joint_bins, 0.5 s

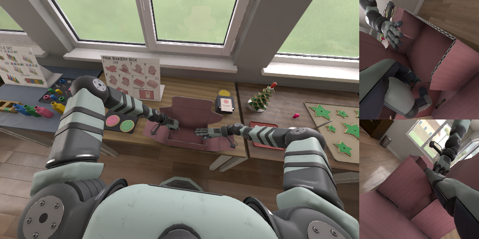R joints 77 35 39 74 -23 -44 -107, 433 -116 25, -11 42 -90, 3 91 42, 24, tips 45 88 62, 22 120 82, 3 129 86, -15 123 81. L joints 100 22 25 95 -10 -7 -107, 467 89 46, 18 0 -98, -3 100 0, 0, tips 16 -29 90, 16 -42 92, 6 -38 50, -8 -36 47. Torso joints 755. Base. Head 7 58. Camera 117 7 734, 53 7 -85, 12 -99 0

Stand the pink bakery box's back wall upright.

121 121 133 112 131 110 139 80 128 127 129 128 128 128 128 128 128 128 127 128 128 128 128 128 128 128 128 0 128 128 128 128 128 128 128 128 128 128 128 128 128 128 128 128 128 128
